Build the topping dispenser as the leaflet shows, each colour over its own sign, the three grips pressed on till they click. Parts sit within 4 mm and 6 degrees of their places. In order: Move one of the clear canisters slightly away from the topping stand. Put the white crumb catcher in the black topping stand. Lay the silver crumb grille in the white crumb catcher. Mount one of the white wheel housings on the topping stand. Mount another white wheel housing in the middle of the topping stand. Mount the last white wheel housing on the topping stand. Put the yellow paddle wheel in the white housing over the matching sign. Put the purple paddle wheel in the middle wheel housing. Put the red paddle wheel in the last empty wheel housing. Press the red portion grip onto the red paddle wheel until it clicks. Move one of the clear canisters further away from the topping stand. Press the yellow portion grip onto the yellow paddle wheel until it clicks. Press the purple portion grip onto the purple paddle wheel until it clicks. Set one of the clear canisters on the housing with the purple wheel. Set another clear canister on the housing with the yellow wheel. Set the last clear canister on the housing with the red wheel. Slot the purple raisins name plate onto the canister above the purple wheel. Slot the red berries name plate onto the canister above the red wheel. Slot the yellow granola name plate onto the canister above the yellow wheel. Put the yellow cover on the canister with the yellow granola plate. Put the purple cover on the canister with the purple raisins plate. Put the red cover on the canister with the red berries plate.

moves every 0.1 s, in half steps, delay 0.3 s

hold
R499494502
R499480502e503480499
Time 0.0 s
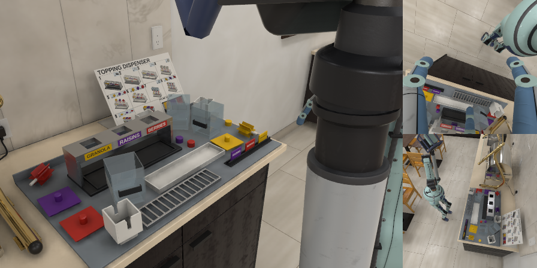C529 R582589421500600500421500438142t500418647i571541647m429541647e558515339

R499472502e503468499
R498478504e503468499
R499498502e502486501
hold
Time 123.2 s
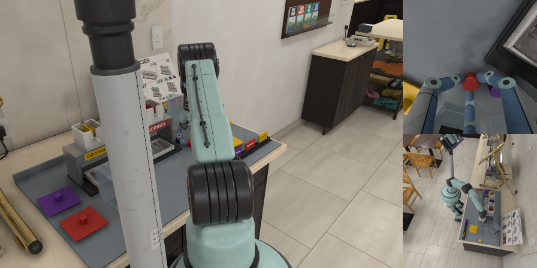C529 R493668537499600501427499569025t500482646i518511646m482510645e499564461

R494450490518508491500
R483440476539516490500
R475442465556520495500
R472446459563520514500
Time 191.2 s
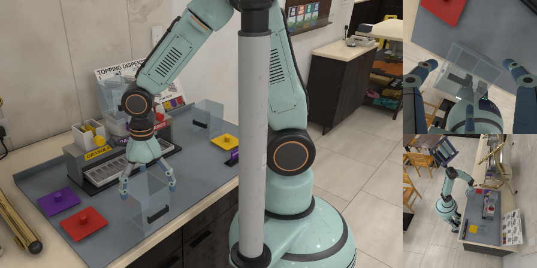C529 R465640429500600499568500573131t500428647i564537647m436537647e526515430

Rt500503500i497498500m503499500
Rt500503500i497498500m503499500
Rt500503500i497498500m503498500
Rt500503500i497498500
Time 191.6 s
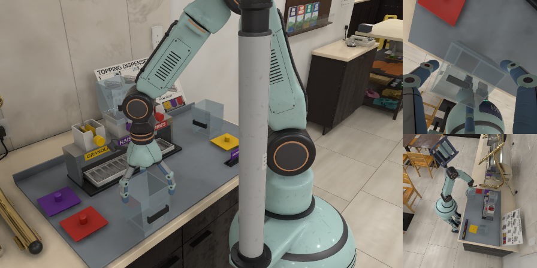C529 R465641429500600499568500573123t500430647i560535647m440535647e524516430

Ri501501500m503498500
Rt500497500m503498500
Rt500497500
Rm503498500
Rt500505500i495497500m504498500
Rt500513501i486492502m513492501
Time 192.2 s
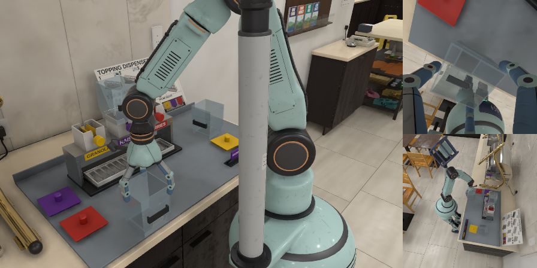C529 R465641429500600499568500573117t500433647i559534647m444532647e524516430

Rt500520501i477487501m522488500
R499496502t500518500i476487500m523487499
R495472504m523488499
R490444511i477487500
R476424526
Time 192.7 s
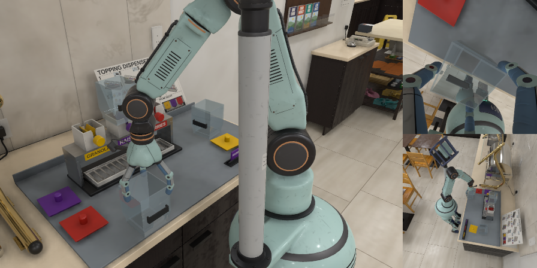C529 R465641429500600499568500573111t500437647i557533647m446530647e524516430

R460416543
R447414556
R440416564
R438420565
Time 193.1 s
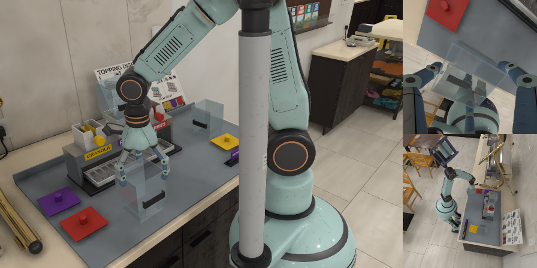C529 R461628433500600499568501573111t500437647i557533647m446530647e530514430

R437422567
R435424570
R434428572
R431430573502500501500
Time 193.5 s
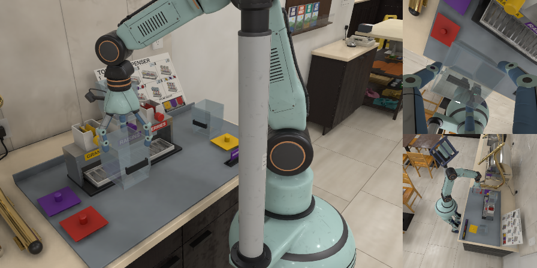C529 R449610447500600499568501573111t500437647i557533647m446530647e528514433

R429432574
R428436575i476488500m524489499
R427440577
R428452575
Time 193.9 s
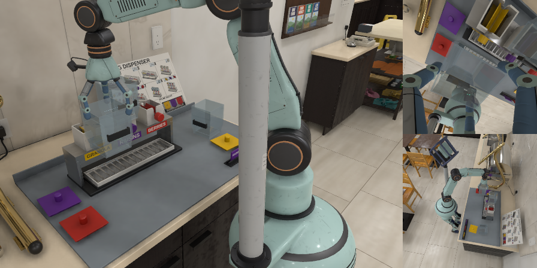C529 R434594462500600499568501573111t500437647i557533647m446530647e518519438

R430468572
R443494559
R459520542
R480536521
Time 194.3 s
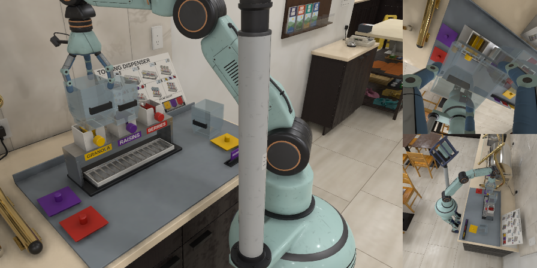C529 R419582479500600499568500573111t500437647i557533647m446531647e501531446

R492544507
R500528500
R500510500
hold
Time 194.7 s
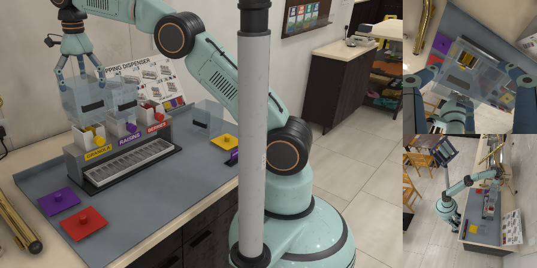C529 R412588487500600499568500573111t500437647i557533647m446531647e489544453

hold
hold
hold
R499500497
R499504497i476489500m524490499
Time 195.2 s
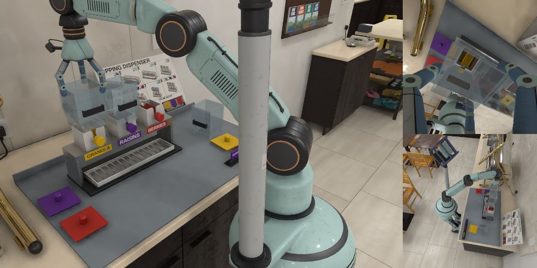C529 R412590487500600500568500573111t500437647i557533647m446531647e490543453

R499508497
R501510498
R500510500
R500510500
R500512500
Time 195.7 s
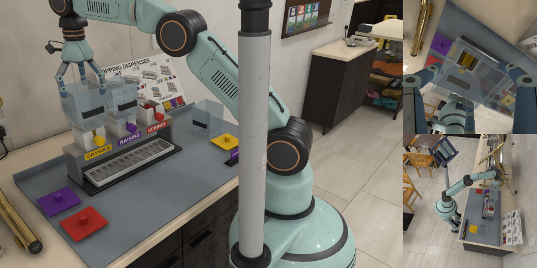C529 R412592486500600500568500573111t500438647i557533647m447531647e490543453

R500510500
R500510500
R501510498
hold
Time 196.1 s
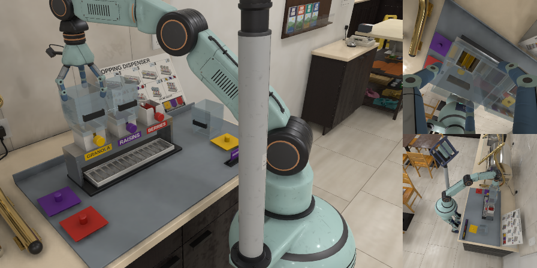C529 R412594486500600500568500573111t500438647i557533647m447531647e491542453

R500502500t500515500i475489500
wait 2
Rt500510500i482492501m517493500
R499500502t500503501i495498501m505498501
Rt500499500i501501500m499501500
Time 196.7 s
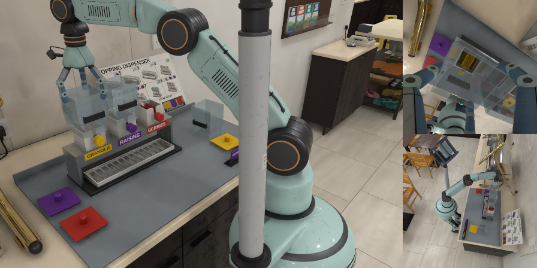C529 R412595486500600499568501573111t500438647i557533647m447532647e491542452

R500498500t500497500i503502500m497502500
R500494500t500494500i504502500m495503500
R500486500t500486500i513507500m486508500
R500464500t500489500i510506500m488506500
R500440500t500491499i504502499m493504499
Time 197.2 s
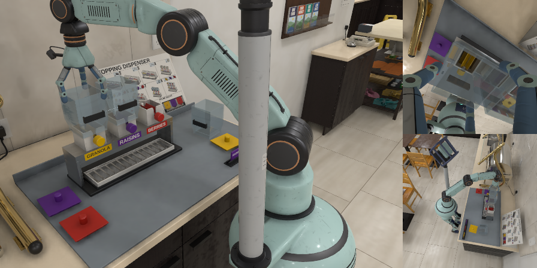C529 R412595487500600499568501573115t500436647i559535647m445533647e491542453

R510426507
R522424518500498500500
R546438537
R568458557
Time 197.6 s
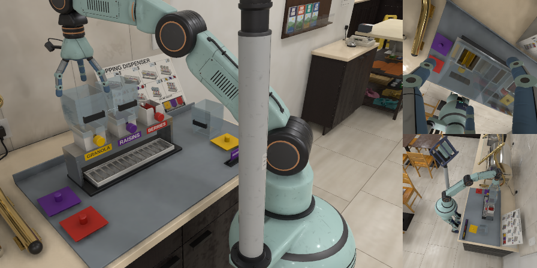C529 R412588487500600500568501573141t500423647i570541647m432540647e489544453

R584478568500498500500
R591496573
R594510575500498500500
R594518575501498498500
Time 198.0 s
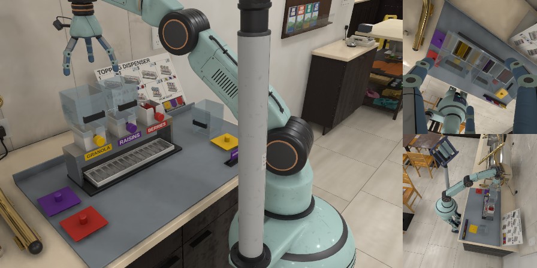C529 R421574494499600500567501574141t500421646i568539646m432540646e493541456

R591524573501498498500
R591530573500498500500
R589534572500496500500
R589536572
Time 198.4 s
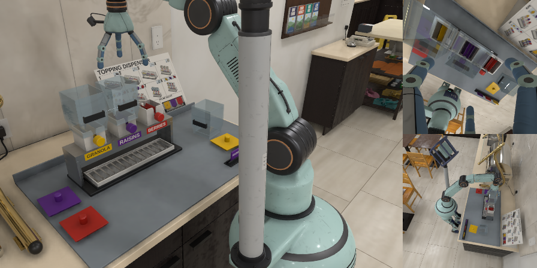C529 R441576510499600499566501575141t500421646i568539646m432540646e509531459

R589542572501498498500
R587544571501498498500
R586548569503496499500
R584550568
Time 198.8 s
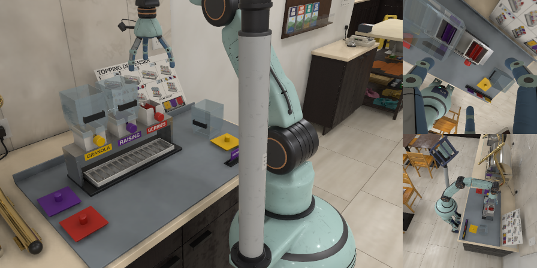C529 R461583526499600499565502576141t500421646i568539646m432540646e519527462

R583554567501498498500
R581558566501498498500
R579562565
R578564562500498500500
